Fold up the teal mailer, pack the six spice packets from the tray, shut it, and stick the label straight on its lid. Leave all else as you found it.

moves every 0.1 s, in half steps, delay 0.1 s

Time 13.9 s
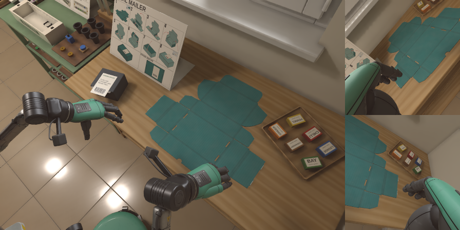C559 R505666290500600500586500551096t515488623i521606624m504606625r487607622l472604602e468650200 L427664335499600500414500449096t515512623i521394624m504394625r487393622l472396602e335654303

hold
B503500505
B510501519
B518502536
B525504550
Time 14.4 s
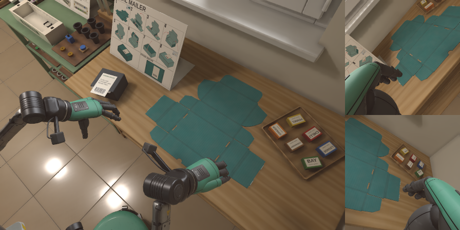C559 R504666295501600500584499555096t515488623i521606624m504606625r487607622l472604602e470650203 L425663337499600501416500445096t515512623i521394624m504394625r487393622l472396602e335654303

B530505559
B532505563
B530504560
B526504551
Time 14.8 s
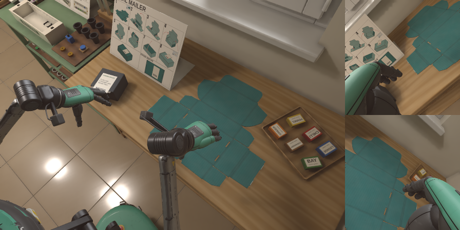C559 R501667324500600500573500569096t515488623i521606624m504606625r487607622l472604602e482650224 L415664351499600500427499431096t515512623i521394624m504394625r487393622l472396602e332654300

B519503537
B509501520
hold
hold
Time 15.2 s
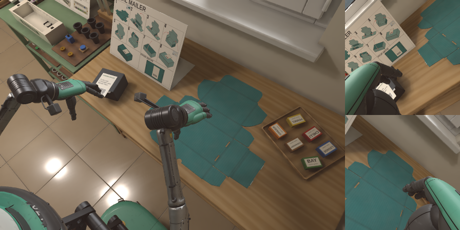C559 R497667338500600499566500575096t515488623i521606624m504606625r487607622l472604602e488650240 L409664357499600500434499425096t515512623i521394624m504394625r487393622l472396602e330654298

hold
hold
hold
hold
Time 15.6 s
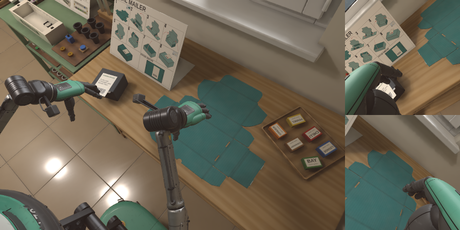C559 R496666337500600500566500575096t515488623i521606624m504606625r487607622l472604602e488650240 L409664356499600500434500425096t515512623i521394624m504394625r487393622l472396602e330654298

hold
hold
hold
R500510500e492514501 L500510500e500508500
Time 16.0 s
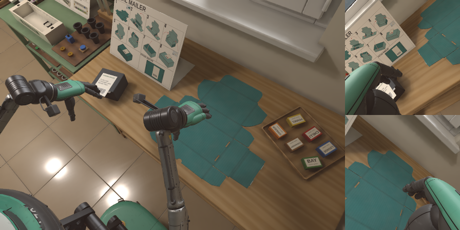C559 R496666337500600500566500575096t515488623i521606624m504606625r487607622l472604602e488650240 L409664356499600500434500425096t515512623i521394624m504394625r487393622l472396602e330654298

R500524502e486532503 L500524502e500522500
R500538500e486548505 L500538502e500536504
R500544500e486556505 L502550502498500502500e500542504
R500554500e484558503 L502564502496500502500e500544498
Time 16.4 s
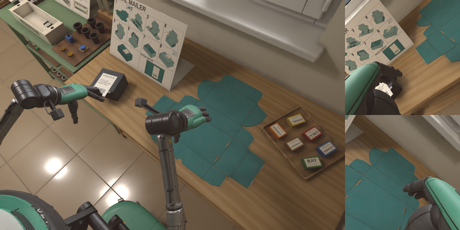C559 R496673337500600500566500575096t515488623i521606624m504606625r487607622l472604602e486656240 L409670357499600500434499425096t515512623i521394624m504394625r487393622l472396602e330658298

R502550500500500500500e488554503 L500564500496500502500e500542496
R500544500e492552505 L500556498496500502500e500542500
R500540500e494550506 L500552500498500502500e502542504
R500540500e494550506 L500552500498500504500e502542504
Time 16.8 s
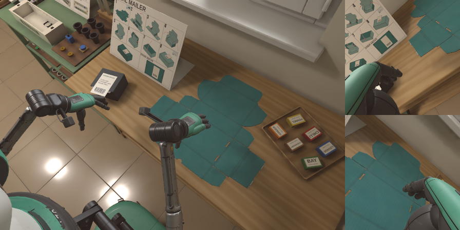C559 R496684337500600500566500575096t515488623i521606624m504606625r487607622l472604602e484669241 L409684357497600497434495425096t515512623i521394624m504394625r487393622l472396602e330667298

R500540500e494550506 L500554500496500504500e502540504
R500538500e494548506 L500552500496500502500e502540504
R500540500e494550506 L500556500496500502500e502540502
R500542500e494552506 L500560500496500502500e502540502
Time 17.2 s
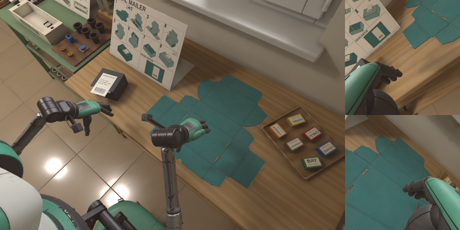C559 R496693337500600500566500575096t515488623i521606624m504606625r487607622l472604602e482680242 L409696357494600495434492425096t515512623i521394624m504394625r487393622l472396602e331676298

R500540500e494552506 L500558500496500504500e502542504
R500538500e493552509 L500556498496500504500e502542504
R500536500e491552509 L500554498496500504500e502542504
R500526498e491550513 L500546500496500502500e502540506
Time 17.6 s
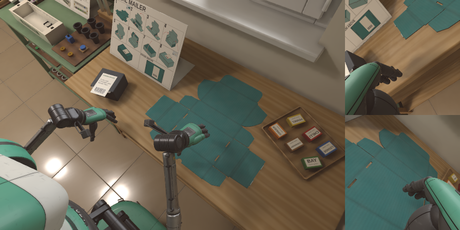C559 R496702337500600500566500575096t515488623i521606624m504606625r487607622l472604602e481691243 L409709356491599491434488426096t515512623i521394624m504394625r487393622l472396602e331685299

R500514498e491538513 L500528500e502530506
R500502500e491516509
hold
hold
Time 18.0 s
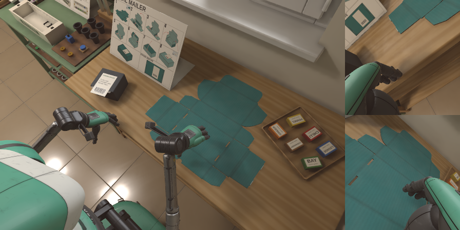C559 R497704337500600500566500575096t515488623i521606624m504606625r487607622l472604602e479700245 L409714356491599490434487426096t515512623i521394624m504394625r487393622l472396602e331692300

R500504500500500500500
R500502500
hold
Li499500500m500510500r500504501
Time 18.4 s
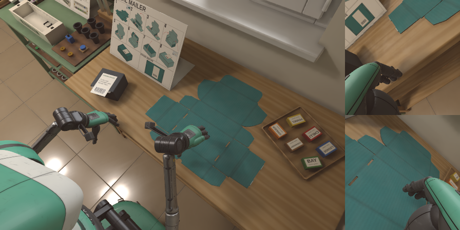C559 R496704337500600500566500575096t515488623i521606624m504606625r487607622l472604602e479699245 L409714356491599490434487426096t515512623i521394624m504394625r487393622l472396602e331691300

Li497500500m500539491r500524499l501512505
Li495500500m501557468r501558481l505543504
Li495500500m502548452r502560455l507563481
Lm502523461r502538451l505550456
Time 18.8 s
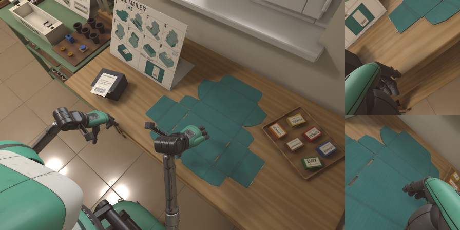C559 R496704337500600500566500575096t515488623i521606624m504606625r487607622l472604602e479699245 L409714356491599490434486426077t515512623i517395624m505444605r488437613l475425609e331691300

Lr501511467l503522458
Lm500501494
Ll500499492
Lr501500498l500499496
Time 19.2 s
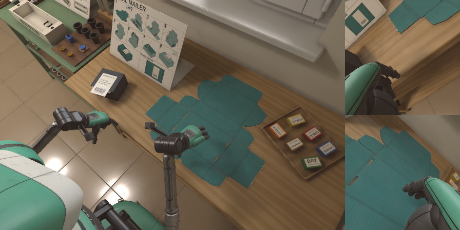C559 R496704337500600500566500575096t515488623i521606624m504606625r487607622l472604602e479699245 L409714356491599490434486426072t515512623i515395624m506456576r489461570l479461564e331691300

Lm500500499r501500498
Lr501500498l501500498
Lr500499497
hold
R504500498 L502498500t500497501i500508502
R519500493e521496492 L506492502t500492502i500514502
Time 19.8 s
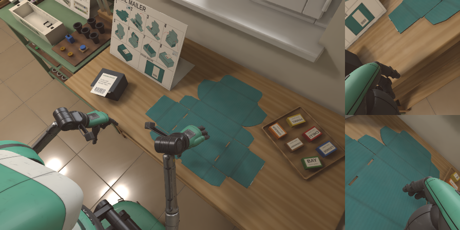C559 R496704337500600500566500575096t515488623i521606624m504606625r487607622l472604602e479699245 L409714356491599490434486426072t515512623i515395624m506456574r490460566l479461559e331691300

R535498485498500502500e541492485 L506492502t500489501i500516497
R527498488e531494490 L502496500498500502500t500489501i500512494
R510498495 Lt500491498i500510486
Lt500491493i501509485
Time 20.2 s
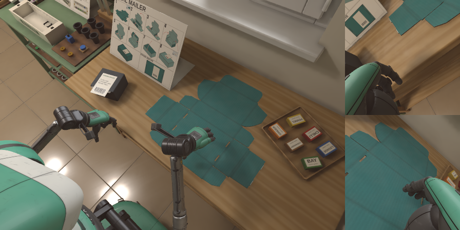C559 R502704335499600499566501575096t515488623i521606624m504606625r487607622l472604602e484698243 L409713356490599490435486426051t515501625i515413622m506456574r490460566l479461559e332692302

L500500500t500489486i500503492
Lt500489484i500502495
Lt501488497i501507497m500500499r500500499
Lt499502502i500502498m501500500r499500500
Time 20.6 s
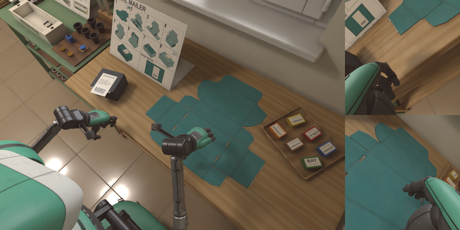C559 R502704335499600499566501575096t515488623i521606624m504606625r487607622l472604602e485698243 L409713356490599490435485426034t516487612i515420609m506456574r490460566l479461559e332692302

R516500493e517496491 L521496508t500499498i500501499r499500500
R543498481498500502500e549486478 L560488526500496498500t500501494i500497501m500500501r500500501
R564498473496500502500e568476469 L589482535500492498500
R572498471496500502500e558478468 L599482537500492500500t500500497
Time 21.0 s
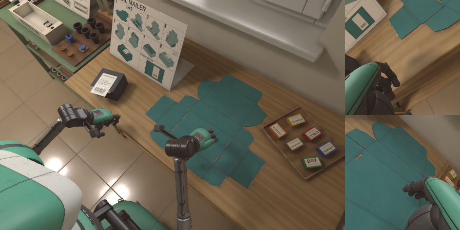C559 R505704333499600498566502575096t515488623i521606624m504606625r487607622l472604602e489697241 L415712359491599489435486425029t516484610i516423607m507456574r490460566l479461559e337693309

R570496471496498504500e538486473 L599484535502494500500
R568494471 L599486533502494498500
R568496471498500502500 L601488531500492498500
R568498471496500502500 L603490530500492498500
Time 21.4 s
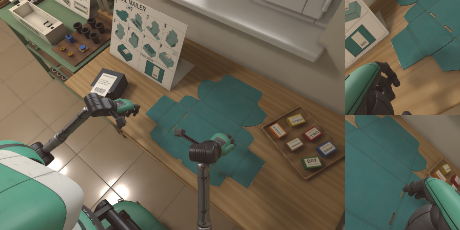C559 R521703326497600496565505575096t515488623i521606624m504606625r487607622l472604602e499693235 L437709367491599489440486421029t516484607i516422608m506456575r490460566l479461559e356695326

R570496471496500504500 L601492531502492498500
R570496471 L599492533502494498500
R566498475498500502500 L591498541500494498500
R561504483496500502500 L582510552
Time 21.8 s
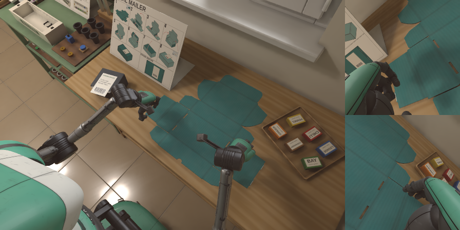C559 R536702320494600494565508575096t515488623i521606624m504606625r487607622l472604602e504691231 L458708374492599488445486418029t516484607i516422608m506456575r490460566l479461559e378693334

R554516500 L575522563
R546532521 L572528571
R532530526 L552522556
R513516515 L524512526
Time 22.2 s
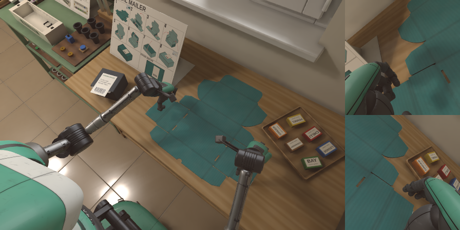C559 R548706319493599492565511575096t515488623i521606624m504606625r487607622l472604602e507688232 L475711387491599488446485417029t516484607i516422608m506456575r490460566l479461559e395687339

hold
L498500498
hold
R500506500 L498510500
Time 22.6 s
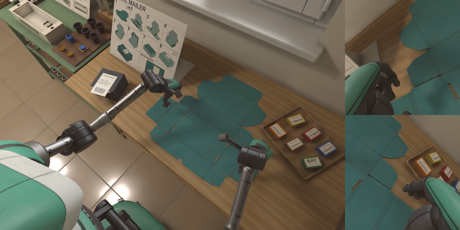C559 R550708321493599492565510575096t515488623i521606624m504606625r487607622l472604602e507687233 L478713391492599488446486417029t516484607i516422608m506456575r490460566l479461559e397685339

R500516500 L496522500
R498524498500498500500 L494528500502498500500
R498526498 L494530500
R498520498 L496524500
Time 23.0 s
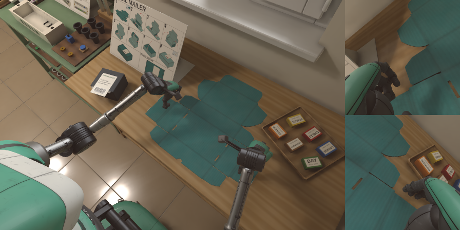C559 R550711321493599492565510575096t515488623i521606624m504606625r487607622l472604602e506688233 L478717391493599489446486417029t516484607i516422608m506456575r490460566l479461559e396686338

hold
hold
R500502500
L500500500
L500502500
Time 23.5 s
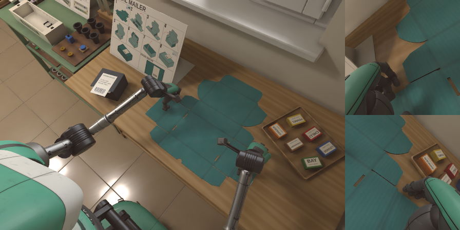C559 R549714321494600492565510576096t515488623i521606624m504606625r487607622l472604602e506689232 L477720391493599489446487417029t516484607i516422608m506456575r490460566l479461559e395687337

L500504500
L500504500
hold
hold
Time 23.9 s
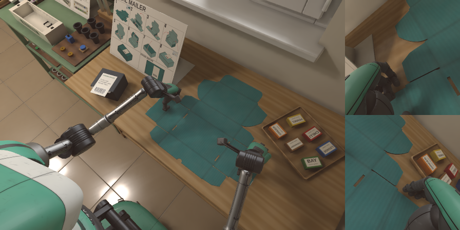C559 R549714321494600492565510576096t515488623i521606624m504606625r487607622l472604602e506689232 L477721391493599489446487417029t516484607i516422608m506456575r490460566l479461559e395687337

hold
L500502500
L500506500
hold
Li499499500
Rm501500501
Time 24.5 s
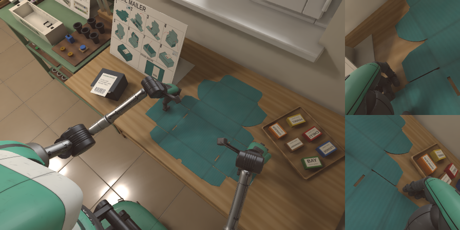C559 R549714321494600492565510576096t515488623i521606624m504607625r487607622l472604602e506689232 L477721391493599489446487417029t516484607i516423607m506456575r490460566l479461559e395688337

hold
R500502498 L500502498
R495500492 L494500494500500500500i499499501
R489498487500500500500 L487500487502500498500
R478498476m500498500 L478500478
R469500466 L469500466
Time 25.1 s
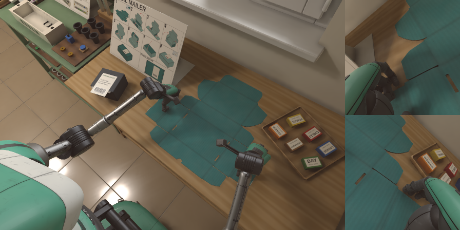C559 R548714320494600493565509576096t515488623i521606624m505607626r487607622l472604602e505690230 L476721390494599490446488416030t516484607i516422607m506456575r490460566l479461559e393689336

R467500462 L467502462
R469498462 L467502462i500501501
R469500462m499499500 L467502462498498502500
R467502462 L467504462
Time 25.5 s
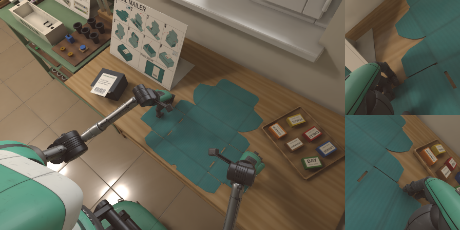C559 R542713312494600493565509576096t515488623i521606624m505607625r487607622l472604602e503693222 L470721382494599491446489416030t516484607i516421608m506456575r490460566l479461559e386693333

R467502462 L465504463i500501500
R471500464m500498500 L467504464
R482500477 L480504477i500501500
hold
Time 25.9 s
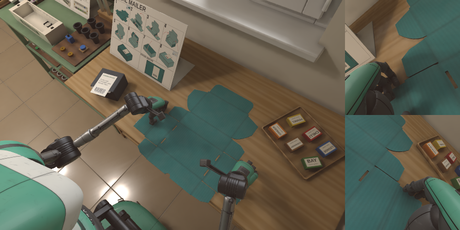C559 R535713304495600493565509576096t515488623i521606624m504607625r487607622l472604602e500695213 L463721374494599491447489416030t516484607i516422607m506456575r490460566l479461559e378696329

hold
hold
hold
hold
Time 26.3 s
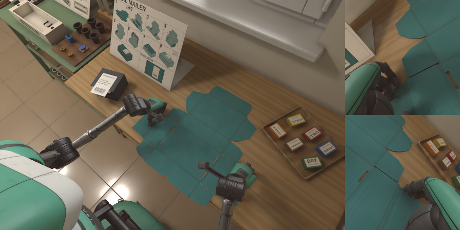C559 R534713303494600493565509576096t515488623i521606624m504605625r487607622l472604602e499695213 L462721374494599490447488416029t516484607i516423607m506456575r490460566l479461559e377697329

R499482516500488500500 L505476486502502498500i500500501
R497462536502474500500m500501500 L510452467506504496500
R488462557506456500500 L513456439510508493500
R479474572508438497500 L515476413513510491500
